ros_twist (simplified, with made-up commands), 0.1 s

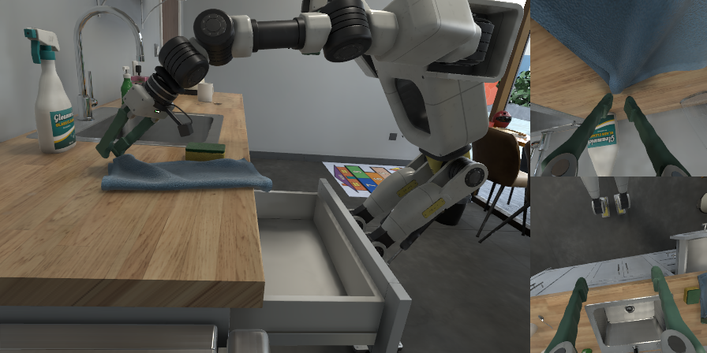R 433 7 1194, 0 0 -100, 0 100 0, 124. L 938 463 949, 64 -8 -77, 39 89 23, 23. Camera 677 1176 1164, -10 -93 -34, -99 8 8

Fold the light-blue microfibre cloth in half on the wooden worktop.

right_twist: {linear: {x: 0.000, y: 0.000, z: 0.000}, angular: {x: 0.00, y: 0.00, z: 0.00}}
right_gripper: {position: 0.124}
left_twist: {linear: {x: 0.021, y: -0.010, z: 0.028}, angular: {x: 0.00, y: 0.00, z: 0.00}}
left_gripper: {position: 0.024}
